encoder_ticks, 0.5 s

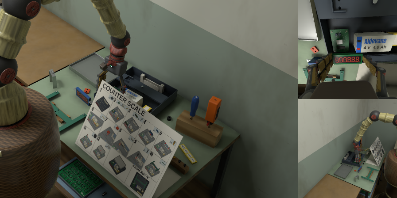R joints 20 33 40 81 -1 38 -3, 513 -183 77, -20 6 -98, -28 -96 0, 103. Torso joints 409. Base. Camera -846 -790 1367, 72 22 -66, 36 -93 8
2280,2420,2507,2966,2034,2477,2011,103,409,0,0,2048

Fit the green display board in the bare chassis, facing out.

2238,2385,2488,2970,1937,2522,2215,93,409,0,0,2048
